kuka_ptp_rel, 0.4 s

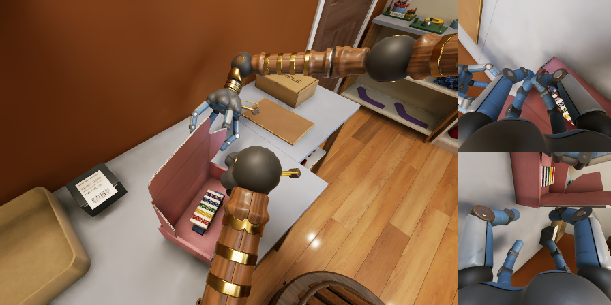R joints 32 60 -82 52 121 -78 -52, 760 -76 106, -21 82 -53, 59 54 60, 88, tips 0 -54 179, 52 1 179, 0 54 179, -53 0 179. L joints 47 35 -94 119 29 -82 62, 587 -50 91, 36 -37 -86, -93 -6 -37, 0, tips 0 3 170, 14 -1 178, 3 -14 178, -14 -1 178. Torso joints 405. Base. Camera 379 229 623, 44 -46 -77, -73 -68 -1

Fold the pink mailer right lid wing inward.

R: PTP_REL {A1 6.59, A2 -1.44, A3 -3.48, A4 12.94, A5 -2.11, A6 4.02, A7 6.12}
R: GRIP(87.9)
R: SET_index({index_x 1.4, index_y -0.9, index_z 0.6})
L: PTP_REL {A1 0.06, A2 -0.04, A3 -0.09, A4 -0.13, A5 -0.04, A6 0.14, A7 -0.06}
SET_torso({t1 1.1})
